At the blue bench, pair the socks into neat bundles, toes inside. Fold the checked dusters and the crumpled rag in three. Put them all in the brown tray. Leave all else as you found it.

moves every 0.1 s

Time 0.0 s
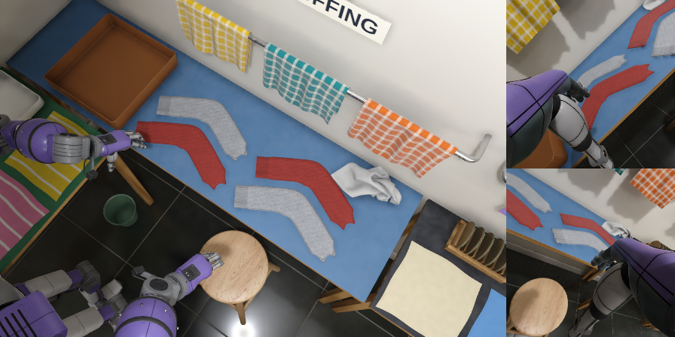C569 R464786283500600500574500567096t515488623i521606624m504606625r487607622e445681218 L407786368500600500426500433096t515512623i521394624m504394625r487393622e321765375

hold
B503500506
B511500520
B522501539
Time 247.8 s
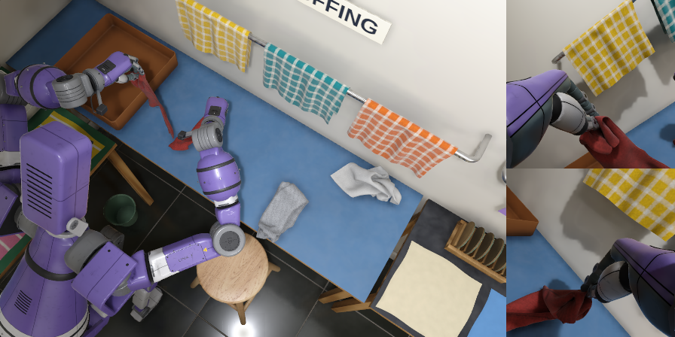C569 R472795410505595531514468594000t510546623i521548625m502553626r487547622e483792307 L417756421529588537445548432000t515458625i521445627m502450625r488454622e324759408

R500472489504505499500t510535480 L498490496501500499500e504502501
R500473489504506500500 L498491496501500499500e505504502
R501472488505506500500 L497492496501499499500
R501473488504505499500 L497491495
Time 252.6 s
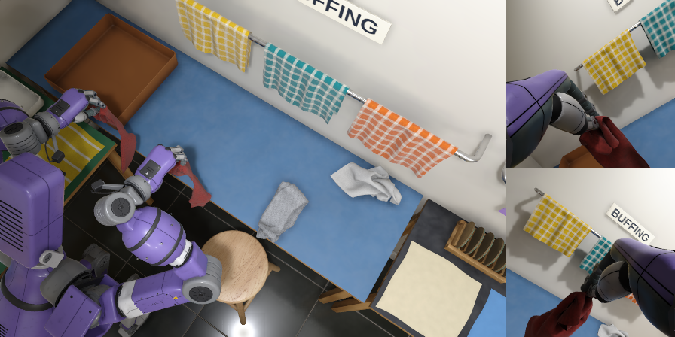C569 R451742349531585543548447570000t510546623i521548625m502553626r487547622e470762275 L397744386530585543452553430000t515458625i521445627m502450625r488454622e315751385

hold
hold
hold
hold
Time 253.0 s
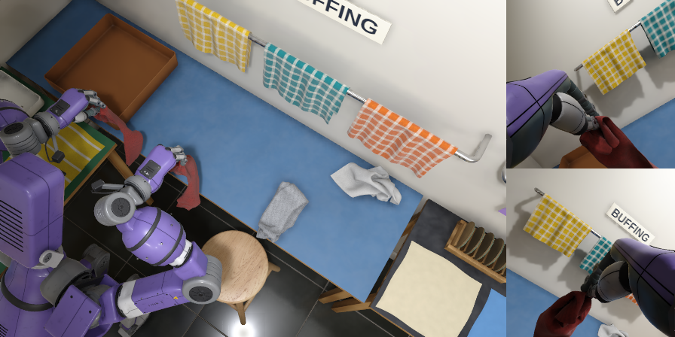C569 R451742349531585543548447570000t510546623i521548625m502553626r487547622e470762275 L397744386530585543452553430000t515458625i521445627m502450625r488454622e315751385

hold
hold
hold
hold
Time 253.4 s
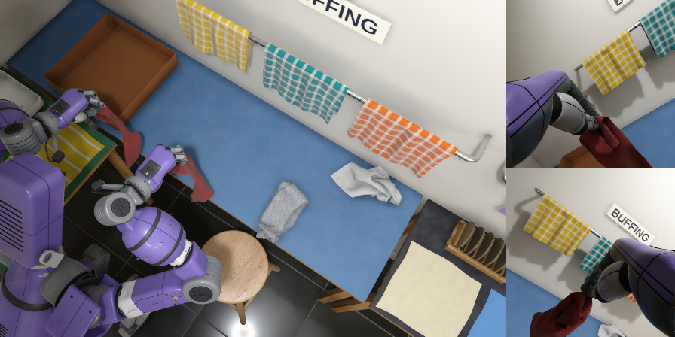C569 R451742349531585543548447570000t510546623i521548625m502553626r487547622e470762275 L397744386530585543452553430000t515458625i521445627m502450625r488454622e315751385

hold
hold
hold
hold
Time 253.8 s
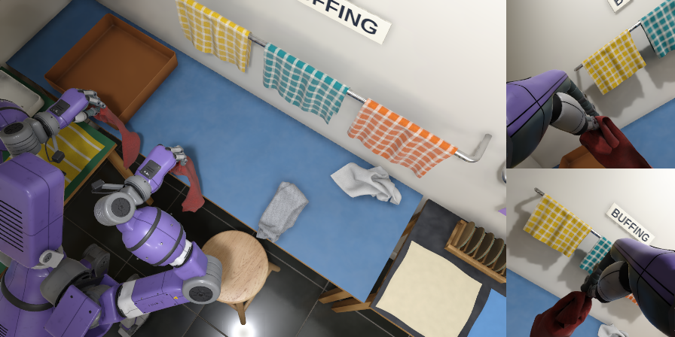C569 R451742349531585543548447570000t510546623i521548625m502553626r487547622e470762275 L397744386530585543452553430000t515458625i521445627m502450625r488454622e315751385

hold
hold
hold
hold
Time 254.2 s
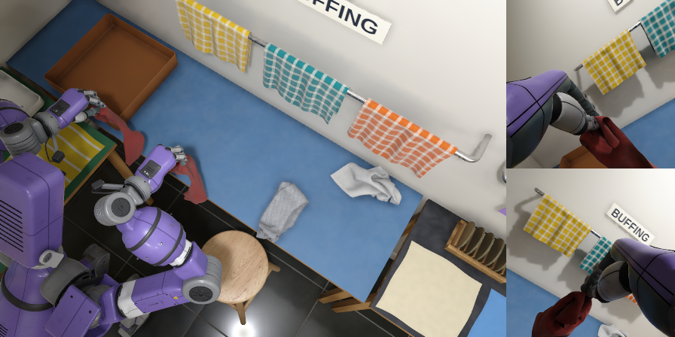C569 R451742349531585543548447570000t510546623i521548625m502553626r487547622e470762275 L397744386530585543452553430000t515458625i521445627m502450625r488454622e315751385

hold
hold
hold
hold
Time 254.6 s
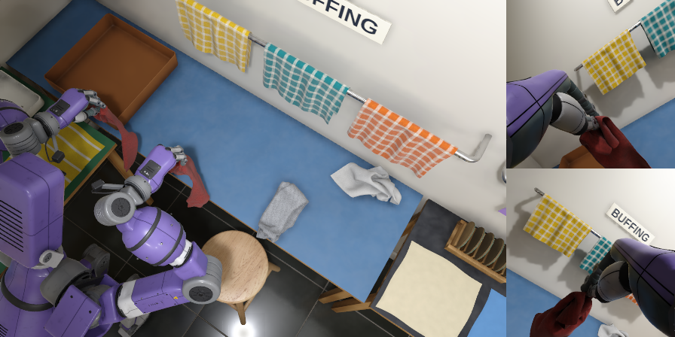C569 R451742349531585543548447570000t510546623i521548625m502553626r487547622e470762275 L397744386530585543452553430000t515458625i521445627m502450625r488454622e315751385

hold
hold
hold
hold
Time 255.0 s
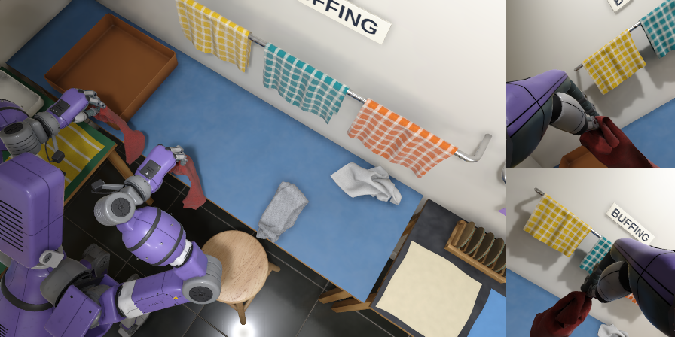C569 R451742349531585543548447570000t510546623i521548625m502553626r487547622e470762275 L397744386530585543452553430000t515458625i521445627m502450625r488454622e315751385

hold
hold
hold
hold
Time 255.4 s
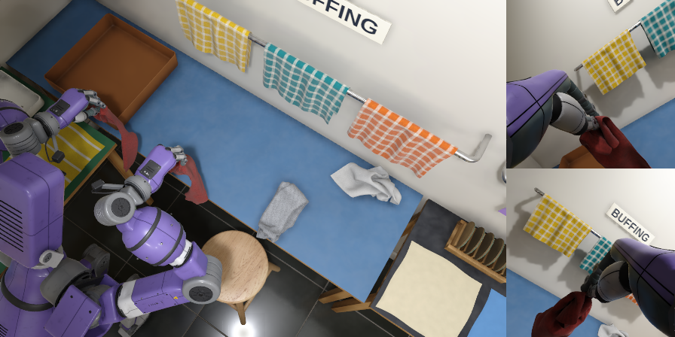C569 R451742349531585543548447570000t510546623i521548625m502553626r487547622e470762275 L397744386530585543452553430000t515458625i521445627m502450625r488454622e315751385

hold
hold
hold
hold
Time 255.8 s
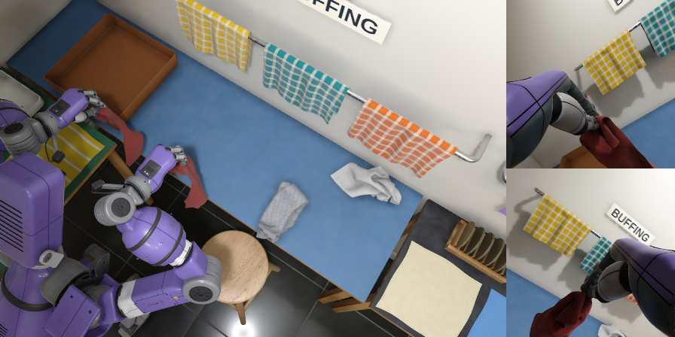C569 R451742349531585543548447570000t510546623i521548625m502553626r487547622e470762275 L397744386530585543452553430000t515458625i521445627m502450625r488454622e315751385

hold
hold
hold
hold
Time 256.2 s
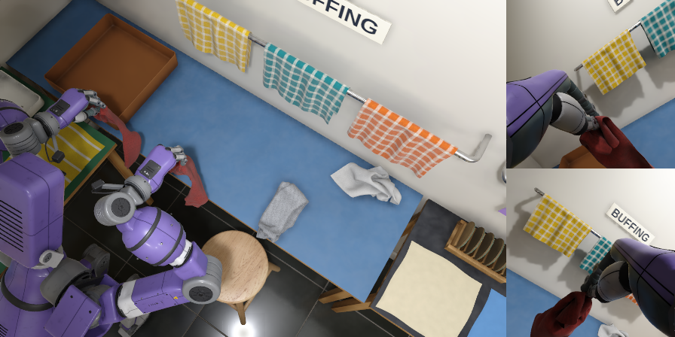C569 R451742349531585543548447570000t510546623i521548625m502553626r487547622e470762275 L397744386530585543452553430000t515458625i521445627m502450625r488454622e315751385

hold
hold
hold
hold
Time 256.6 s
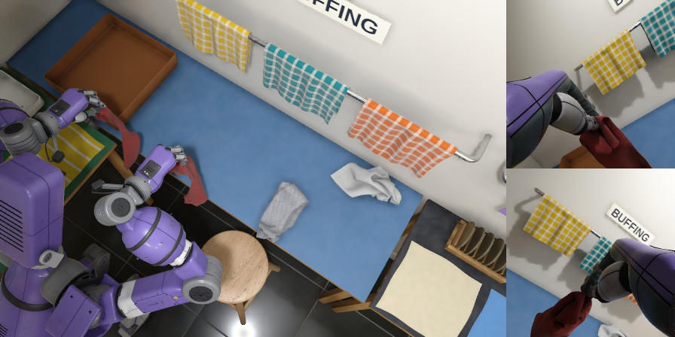C569 R451742349531585543548447570000t510546623i521548625m502553626r487547622e470762275 L397744386530585543452553430000t515458625i521445627m502450625r488454622e315751385

hold
hold
hold
hold
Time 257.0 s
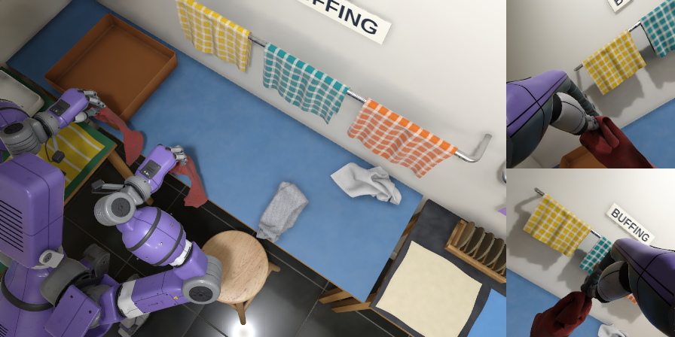C569 R451742349531585543548447570000t510546623i521548625m502553626r487547622e470762275 L397744386530585543452553430000t515458625i521445627m502450625r488454622e315751385

hold
hold
hold
hold
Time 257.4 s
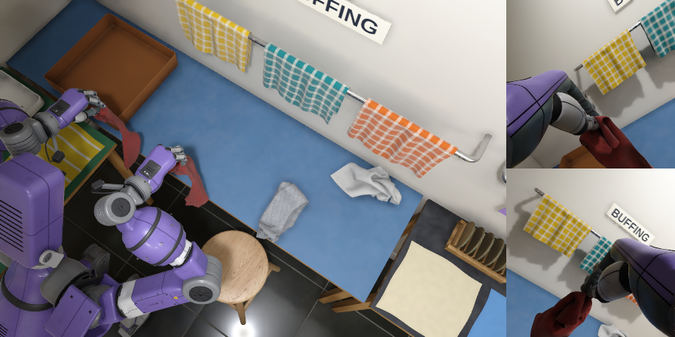C569 R451742349531585543548447570000t510546623i521548625m502553626r487547622e470762275 L397744386530585543452553430000t515458625i521445627m502450625r488454622e315751385

hold
hold
hold
hold
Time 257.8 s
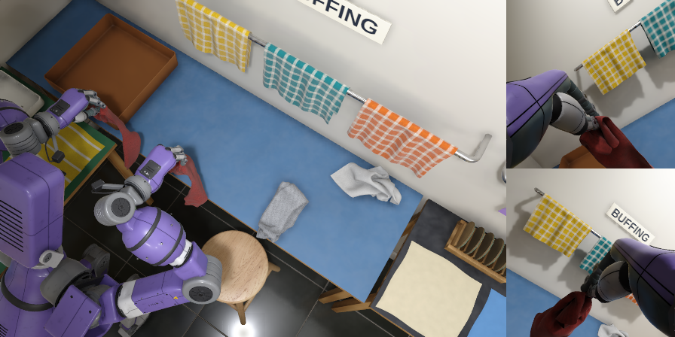C569 R451742349531585543548447570000t510546623i521548625m502553626r487547622e470762275 L397744386530585543452553430000t515458625i521445627m502450625r488454622e315751385

hold
hold
hold
hold
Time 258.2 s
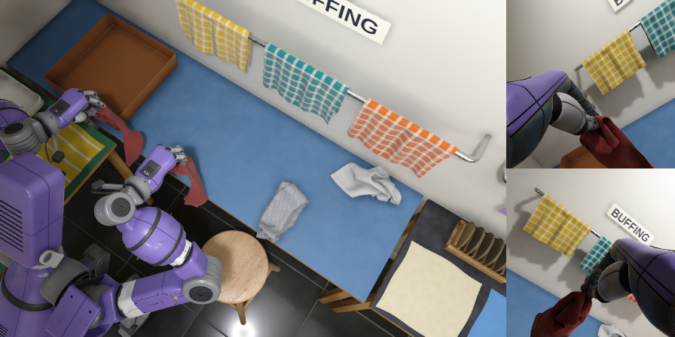C569 R451742349531585543548447570000t510546623i521548625m502553626r487547622e470762275 L397744386530585543452553430000t515458625i521445627m502450625r488454622e315751385

R500501500 L500501500
Re501498497 Le498498500
Re501496495 Le497495501
Re502495494 L500500500e496493501
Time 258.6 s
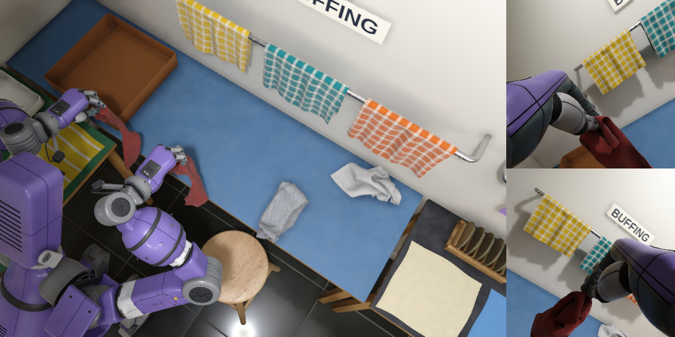C569 R451742349531585543548447570000t510546623i521548625m502553626r487547622e471762275 L397745386530585543452553430000t515458625i521445627m502450625r488454622e314750385

Re502495493 Le495492501
R501502501e502493491 L500502501e494491500
Re501492490 Le494490500
R500501500e501492491 Le495490500
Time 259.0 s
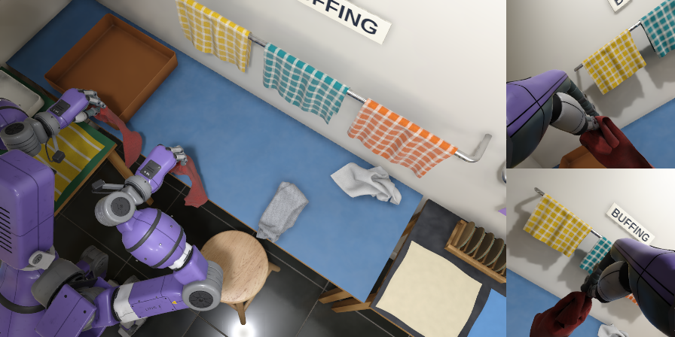C569 R451742349531585543548447570000t510546623i521548625m502553626r487547622e471759271 L397745386530585544452553430000t515458625i521445627m502450625r488454622e312747385

Re501491491 Le495490500
Re501491491 Le495490500
Re501492492 Le496490500
Re501491492 Le496489500
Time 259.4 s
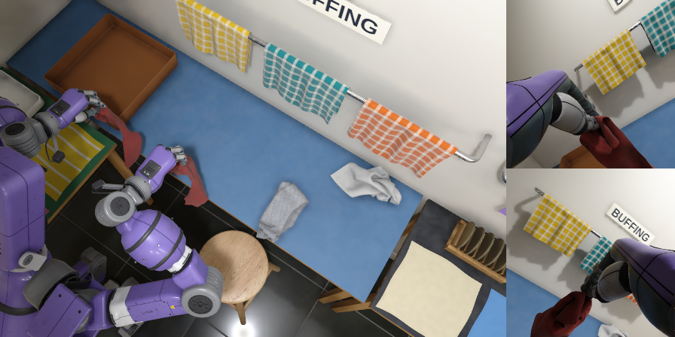C569 R451742349531585543548447570000t510546623i521548625m502553626r487547622e472755268 L397745386530585544452553430000t515458625i521445627m502450625r488454622e310742385

R500500500e500489491 L500499500e496488500
R500500500e500490491 Le496490500
Re500492493 Le497492500
R500500500e500495496 Le498494500
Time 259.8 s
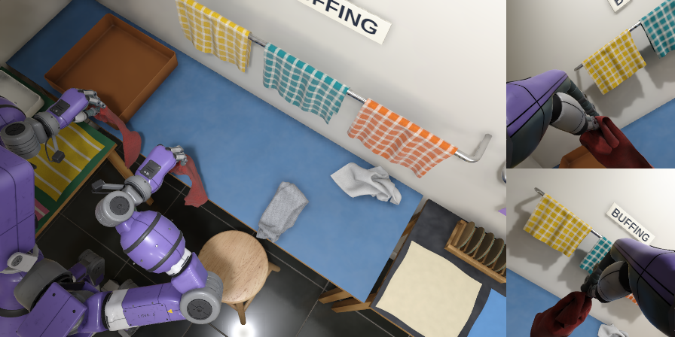C569 R451742349531585543548447570000t509546623i521548625m502553626r487547622e472751264 L397745386530585543452553430000t515458625i521445627m502450625r488454622e308738386

Re500496497
R500499500 L500499500
hold
hold
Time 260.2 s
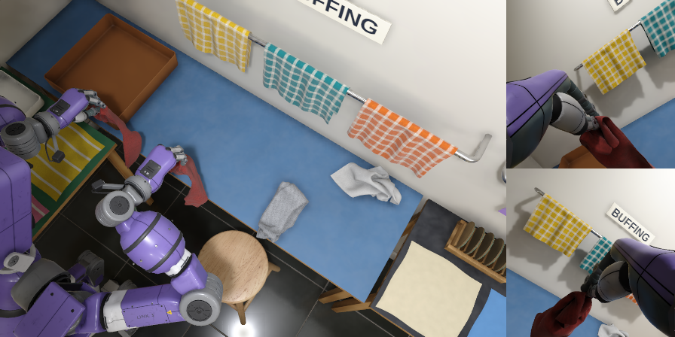C569 R451742349531585543548447570000t509546623i521548625m502553626r487547622e472750264 L397745386530585543452553430000t515458625i521445627m502450625r488454622e308737386

hold
R500499499500498500500 L500499499500498500500
R500499498500495500500 L500500498500496500500
R501500497499491500500 L501500498499493500500
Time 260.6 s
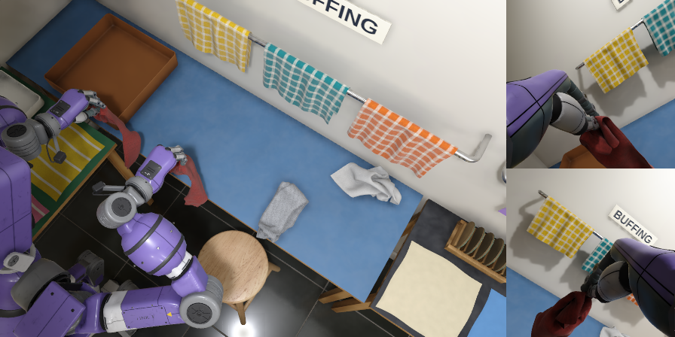C569 R451742348529585544545447572000t510546623i521548625m502553626r487547622e472751262 L397745386529585544455553428000t515458625i521445627m502450625r488454622e309737385

R501501497499489500500 L500500498499492501500
R501501497499489501500 L500500498499491501500
R501501497499489501500 L500501498499491500500
R501502497499488501500 L500502497499491500500e513489496
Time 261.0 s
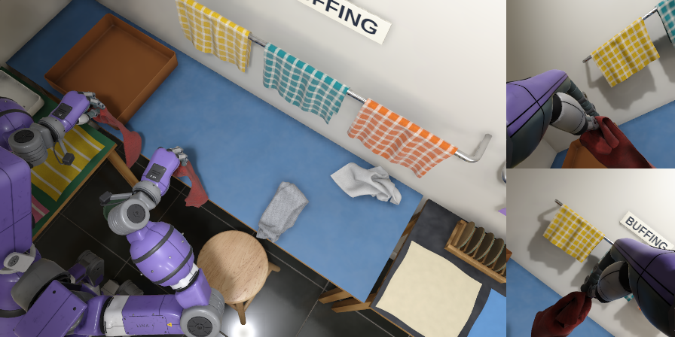C569 R451742347522586546534449579000t510546623i521547625m502553626r487547622e472754255 L397745385523586546463551423000t515458625i521445627m502450625r488454622e315734385

R501503497500488500500 L500503497499491501500
R501503497500488500500 L501502497499491501500e512487495
R501503497499489501500 L501503498499491501500e512487494
R501504498499489501500 L501503498499491500500e510485493
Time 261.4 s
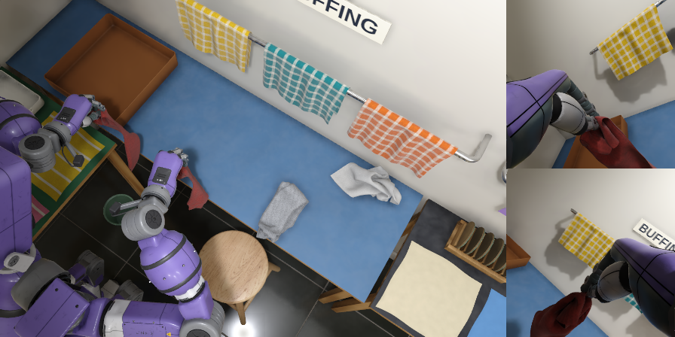C569 R451744346512587548519450584000t509546623i521547625m502553626r487547622e472756249 L397746384516587547474550417000t515457625i521445627m502450625r488454622e320729383

R501504498499488500500 L500504498499491500500e510485492
R501505497499488500500m503486493 L501504497499491500500e510482490
R501505497499488501500 L501504498499491501500e508480489
R502506497499489501500 L501504498499491501500e509479487
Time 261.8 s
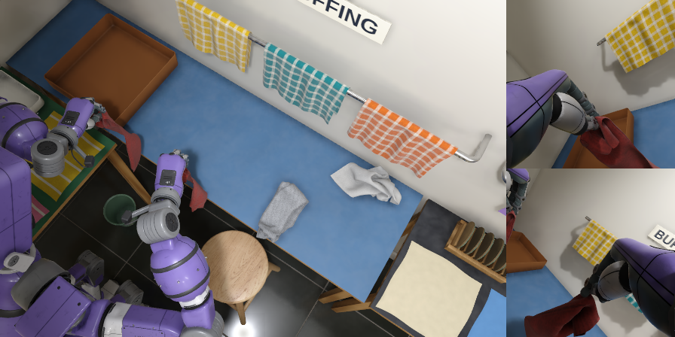C569 R451746345503587549505451587000t510552621i520539621m504556627r487547622e472758244 L397748383509587548484549414000t515457625i521445627m502450625r488454622e324722379

R502506497499489500500t509528484i498488493 L501504498499491501500e509481487
R501506497499488500500 L501505498499491500500e510483487
R501506498499488501500 L501505498499491500500e511485488
R501507498499489501500 L501505498499491500500e511486488
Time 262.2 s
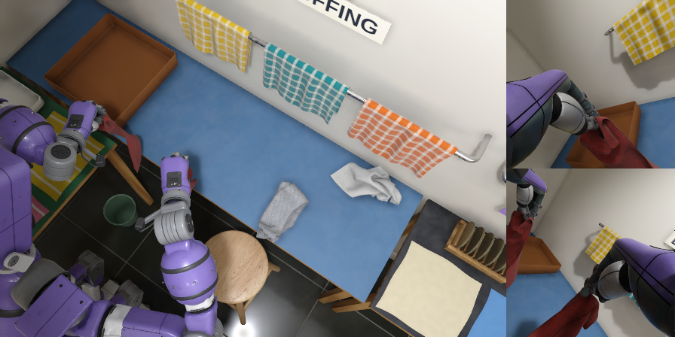C569 R451748344496588548492452588000t510553621i520540621m504556628r487547622e471760241 L397750382504588547494548412000t515457625i521445627m502450625r488454622e328715374

R501508498499489500500 L501506498499491501500e512489489
R501510497498490500500 L502508498498492500500t505462479e511492491
R502512497497491499500 L502510498497493500500e510496494
R501516497496491499500 L501514498497494499500e510500497
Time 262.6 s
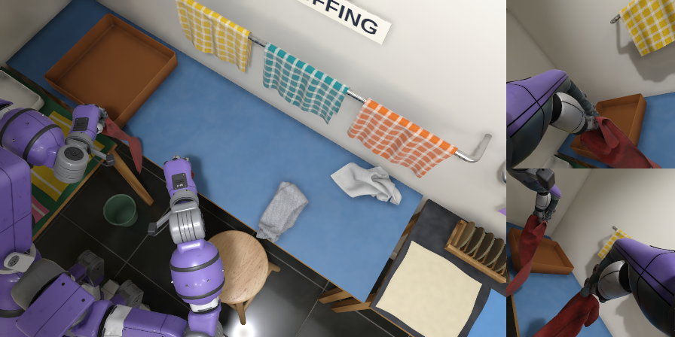C569 R451753343490589543478455587000t510553621i520540621m504556628r487547622e471762240 L397754381498589545505545411000t515457625i521445627m502450625r488454622e333712370

R501519497496491499500 L501518498497494500500e512503499
R501522497497491499500 L502522498496493500500e513505500
R501525497497491499500 L503523498496493500500e514507500
R501527497497491499500 L502525498496493499500e514509501
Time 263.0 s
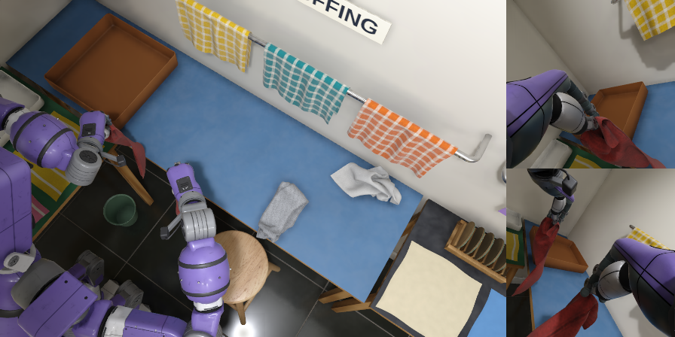C569 R451763341485591538466460585000t510553621i520540621m504556628r487547622e471764239 L398763380494592540514540410000t515457625i521445627m502450625r488454622e338714370

R501526497496492498500 L502525498497494499500e513509502
R501527498496492498500 L501527498496494499500e512506499
R501526499496492499500 L502526499496494500500e512502496
R500526499497493499500 L501524500497495500500e510504498
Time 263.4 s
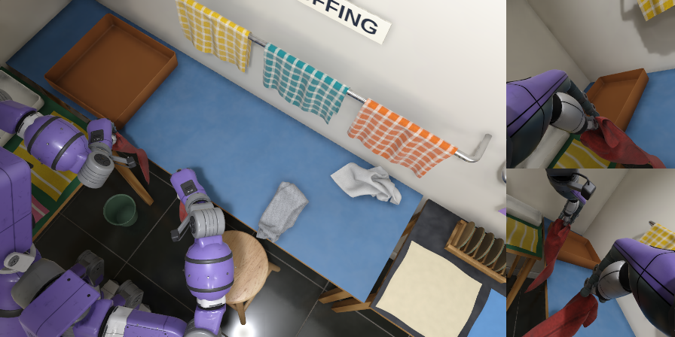C569 R452774340483594531456465582000t510553621i520540621m504556628r487547622e471767240 L399774380491593534523535409000t515457625i521444627m502449625r488454622e343716369

R500523500497495499500 L500522500497496499500
R500523501497497498500 L499522500497498499500
R501522502497499498500 L500522501497499499500
R501523501497500498500 L501522501497500499500
